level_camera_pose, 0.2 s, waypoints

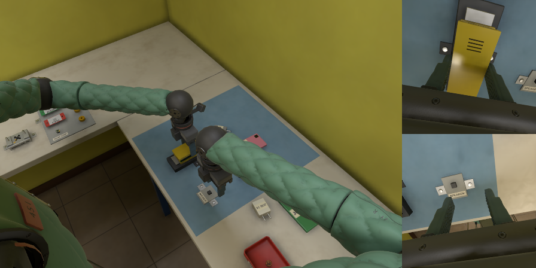R -10 820 488, 0 100 0, 54 0 -84, 50. L -100 869 678, 5 100 -3, 54 -5 -84, 52. Camera 922, -5 76 65, 100 6 0
R498705372500600500554500416050 L475717420505600497554495416052

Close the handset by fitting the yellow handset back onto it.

L475719420505600497554495416042
